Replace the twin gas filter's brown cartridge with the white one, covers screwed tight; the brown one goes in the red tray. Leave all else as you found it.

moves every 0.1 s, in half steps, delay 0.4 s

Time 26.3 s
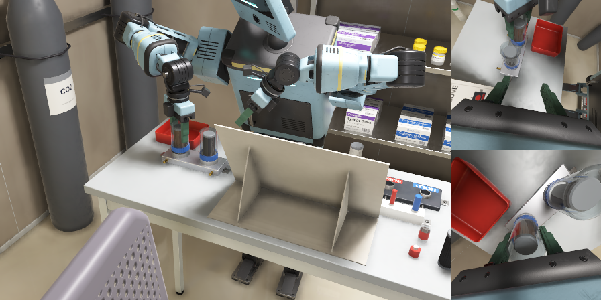C531 R468683572500600500564500423056e424618635 L515662567447582522538500592064e621614547

R500496500502382499500
R500496500502382499500e494518496
R500496500502382499500
R498494501503382501500e495516498
R498494501503384501500
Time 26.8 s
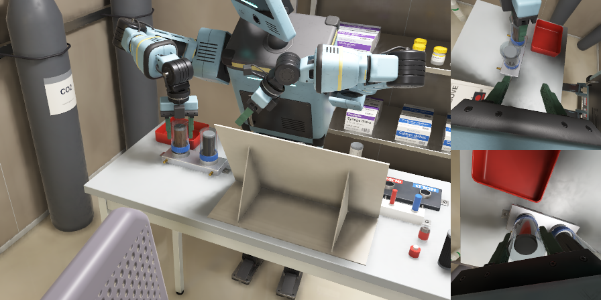C531 R468683572500600499597500524056e421623634 L515662567447582522538500592064e621614547

R498494501503384501500
R498492501503382501500e498514494
R498492501501382502500e498516494
R499492498501382502500e500510494
R499492498501382502500e499508496
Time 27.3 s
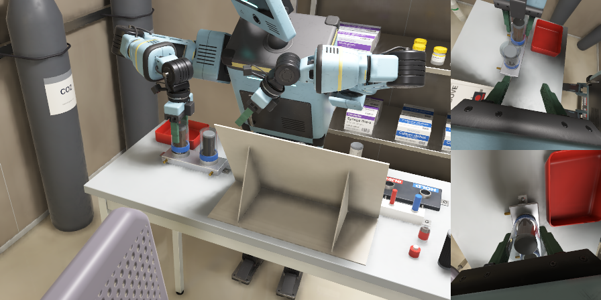C531 R468683572501600499521501598056e420628633 L515663567447582522538500592064e621614547

R499492498501388502500e499510496
R500494500501408502500
R500500500500434500500
R500500500500464500500
R500500500500488500500
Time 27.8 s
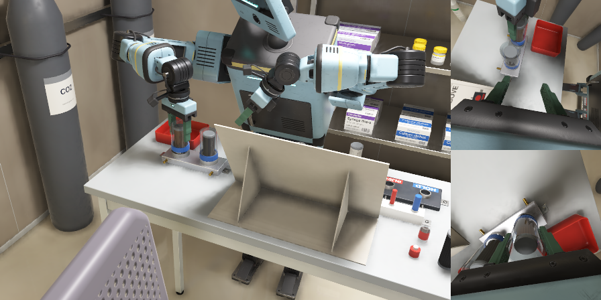C531 R468683572501600500421501561056e419632632 L515662567447582522538500592064e621614547

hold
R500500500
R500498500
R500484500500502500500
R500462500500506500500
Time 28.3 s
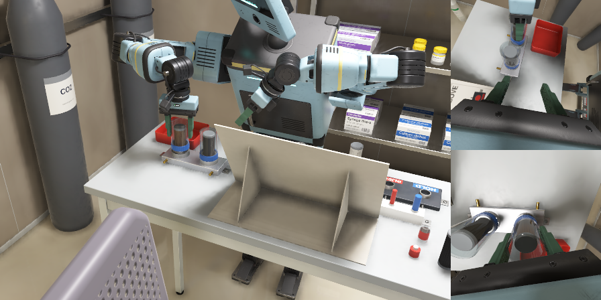C531 R468682572500600500401500513056e419633632 L515662567447582522538500592064e621614547

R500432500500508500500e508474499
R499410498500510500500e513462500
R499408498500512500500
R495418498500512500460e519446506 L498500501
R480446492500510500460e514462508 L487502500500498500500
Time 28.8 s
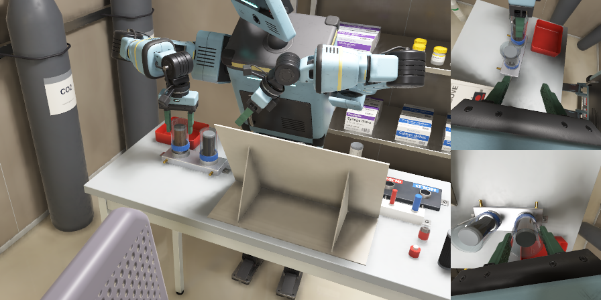C531 R468676572500600500401500516057e420631632 L515662567447582522538500592064e621614547

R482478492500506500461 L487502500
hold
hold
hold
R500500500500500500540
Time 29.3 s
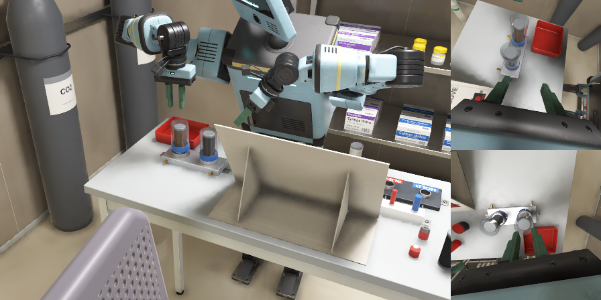C531 R465656571501600500403501526010e423620633 L513663567447582522538500593064e620614547

R498500501500500500540
R500500500500500500540
R500500500500500500540
R500500500500500500540
R500500500500500500531
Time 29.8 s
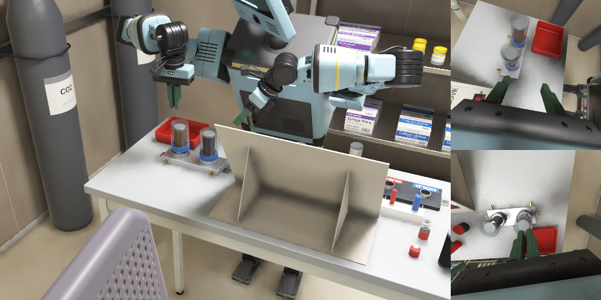C531 R465656570500600499403501526013e423620633 L513663567447582522538500593064e620614547

hold
hold
R503510501500508500500
R508528504500520500500
R511556507500536500500
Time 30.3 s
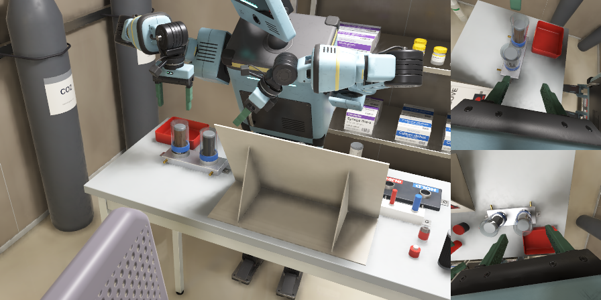C531 R465656570500600500403501526080e423620633 L513663567447582522538500593064e620614547

R513582506500552500500
R510590505500562500500e490526497
R506582504500564500500e490528497
R503562501500558500500e493520498
R501538502500544500500
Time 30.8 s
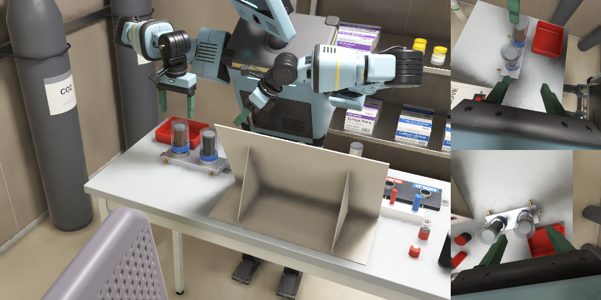C531 R467668571500600500414500550080e422622634 L513663567447582522538500593064e620614547

R500520500500528500460
R500510500500512500460
R500502500500502500460
R500500500500500500460
R500500500500500500490
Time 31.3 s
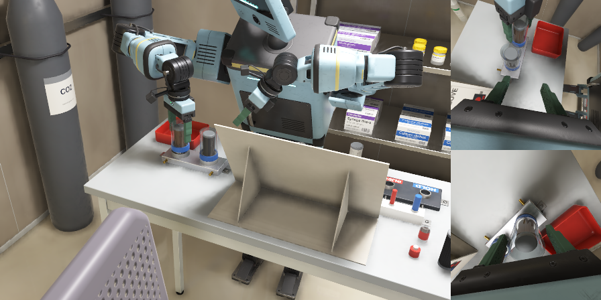C531 R468683572500600500446500584075e421626633 L513663567447582522538500593064e620614547

R500500500500500500490
R500500500500498500490
hold
R500500500500500500500
hold
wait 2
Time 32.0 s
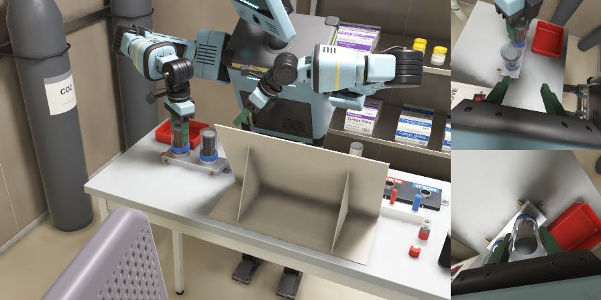C531 R468683572500600500446500584056e421626633 L513663567447582522538500593064e620614547

hold
R500498500500484500500
R500496500500466500500
R500494500500444500500
R500492500502426499500e500510494
R500492500503416501500e498512494
R501492502503418501500e499508496
R503492501502432499500e500506496
R501492502503448501500
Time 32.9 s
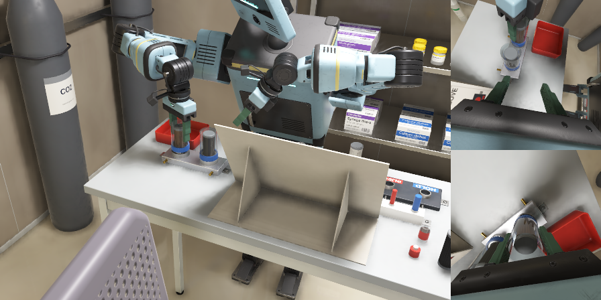C531 R468683572500600499426501567056e420628633 L513663567447582522538500593064e620614547

R501494502503468501500
hold
hold
hold
R500482500500504500500
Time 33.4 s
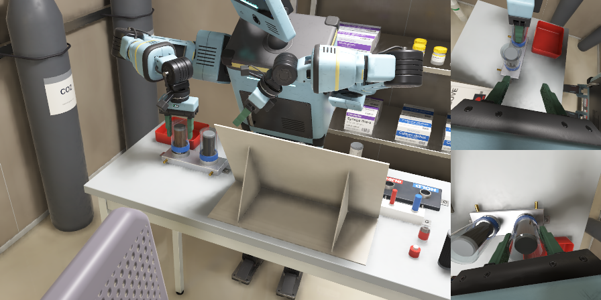C531 R468682572500600500401500516056e420629633 L513663567447582522538500593064e620614547

R500462500500506500500
R500432500500508500500
R500410500500510500500e513464501
R500406500500512500500e515464501
R495418498500512500500e515466501 L498500501
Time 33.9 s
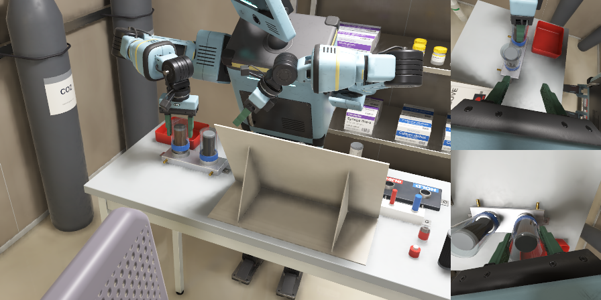C531 R468679572500600500401500515056e420627633 L513663567447582522538500593064e620614547

R474442486500512500500e509480501 L484502502
R447468473500512500500 L462504501
R416496459500512500500 L437510502
R398510450501512502500 L419510505
R393514448501512502500 L404512506
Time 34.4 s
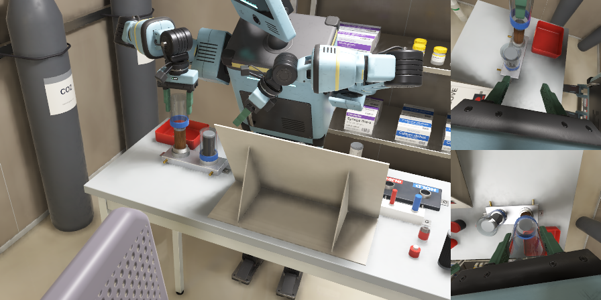C531 R468659572500600500403500523056e423620633 L513663567447582522538500593064e619614547

R400512450499510503500 L398512506e395502511
R421510461498508501500 L402512507
R448508475498506501500 L415510506498500501500
R474504486 L436508505
L458504503
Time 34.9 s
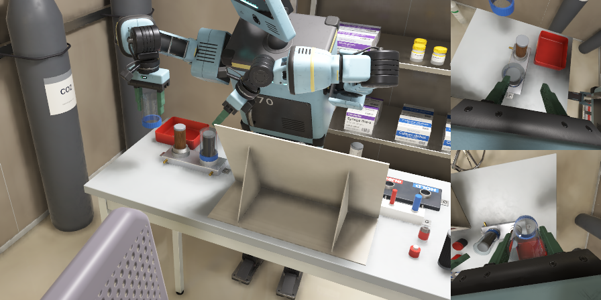C531 R446656560500600501406500534056e424621632 L495665568447582522538499593064e601614546

L481500501
L494500500
hold
hold
L489512506
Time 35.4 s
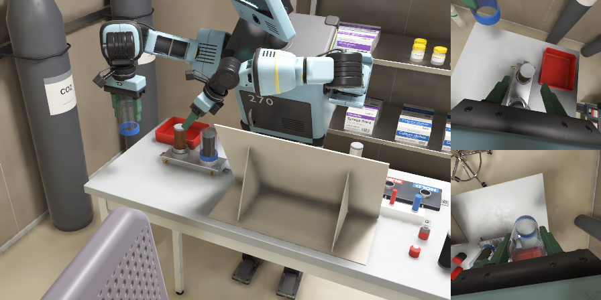C531 R433658554500600500408500538056e425622629 L474668570447582522538500592064e580617550

L476526515
L466540519
L466546517
L474538512
L486522507
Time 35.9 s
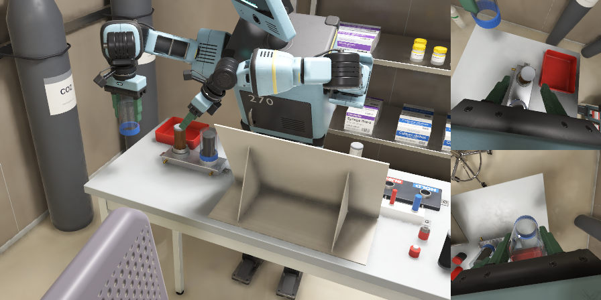C531 R433658554500600500408500538056e425622629 L472669570447582522538500593064e579618550

L494508502
hold
L500500500
L500500500500500500460
L500500500500500500460
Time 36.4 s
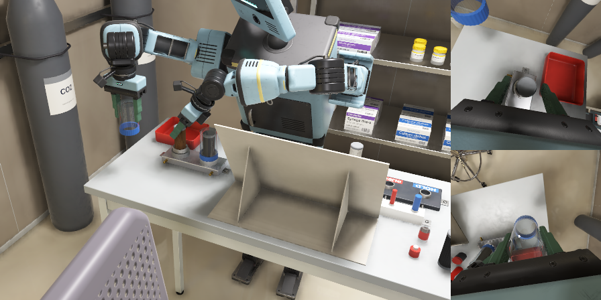C531 R433658554500600500408500538056e425622629 L465678574447582522538500593064e571623552

L500500500500500500460
L500500500500500500460
L500500500500500500464
hold
hold
